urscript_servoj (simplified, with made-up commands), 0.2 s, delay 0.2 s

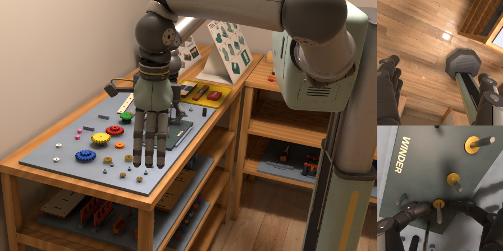R joints 92 59 -121 110 -60 -10 127, 448 -327 26, 3 1 -100, 98 20 4, 27, tips 0 -23 129, 23 101 131, 0 22 131, -23 101 131. L joints 151 59 -141 113 -84 27 -138, 447 392 327, 0 0 -100, 0 -100 0, 126, tips 0 76 145, 23 -74 147, 0 -74 147, -23 -74 147. Torso joints 786. Base. Camera 387 1302 806, -1 -90 -43, -100 -1 6
right: servoj([1.6106, 1.0246, -2.1180, 1.9230, -1.0443, -0.1717, 2.2210])
right: rq_move(200)
right: set_thumb([0.000, -0.023, 0.129])
right: set_index([0.023, 0.101, 0.131])
right: set_middle([0.000, 0.022, 0.131])
right: set_ring([-0.023, 0.101, 0.131])
left: servoj([2.6402, 1.0263, -2.4648, 1.9769, -1.4674, 0.4704, -2.4018])
left: rq_move(0)
left: set_thumb([0.000, 0.076, 0.145])
left: set_index([0.023, -0.074, 0.147])
left: set_middle([0.000, -0.074, 0.147])
left: set_ring([-0.023, -0.074, 0.147])
set_torso([0.786])
set_base([0.000, 0.000, 0.0000])

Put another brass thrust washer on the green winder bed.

right: servoj([1.6628, 1.0473, -2.0894, 1.9701, -1.1131, -0.1448, 2.2427])
right: rq_move(199)
right: set_thumb([0.000, -0.024, 0.129])
right: set_index([0.023, 0.102, 0.129])
right: set_middle([0.000, 0.021, 0.131])
right: set_ring([-0.023, 0.102, 0.129])
left: servoj([2.6411, 1.0272, -2.4649, 1.9779, -1.4679, 0.4702, -2.4016])
set_base([0.000, 0.000, -0.0003])
